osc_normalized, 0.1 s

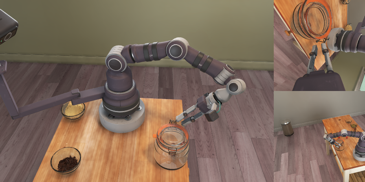R 188 145 105, -33 -57 -75, -37 -66 66, 14. Camera 637 -172 647, -73 27 -62, 35 94 -2

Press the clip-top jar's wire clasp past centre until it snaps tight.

[-0.010, 0.006, 0.022, 0.056, -0.052, 0.014, 0.70]
